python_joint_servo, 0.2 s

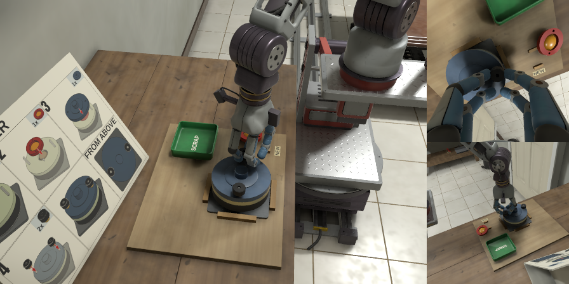R joints 35 29 106 1 45 169, 742 -303 90, 0 1 -100, -91 42 0, 20, tips 19 -18 146, 18 17 146, -18 11 144, -18 -11 144. Torso joints 351. Base. Camera 1399 -283 720, -73 -11 -67, -15 99 0
arm.servo_j([0.606, 0.513, 1.851, 0.010, 0.783, 2.956])
arm.gripper.move(0.020)
arm.move_thumb(0.019, -0.018, 0.146)
arm.move_index(0.018, 0.017, 0.146)
arm.move_middle(-0.018, 0.011, 0.144)
arm.move_ring(-0.018, -0.011, 0.144)
torso.move(0.351)
base.move(0.000, 0.000, 0.000)

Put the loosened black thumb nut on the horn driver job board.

arm.servo_j([0.608, 0.508, 1.860, 0.009, 0.780, 2.807])
arm.gripper.move(0.004)
arm.move_thumb(0.019, -0.002, 0.140)
arm.move_index(0.018, -0.004, 0.137)
arm.move_middle(-0.018, -0.004, 0.137)
arm.move_ring(-0.018, 0.004, 0.137)
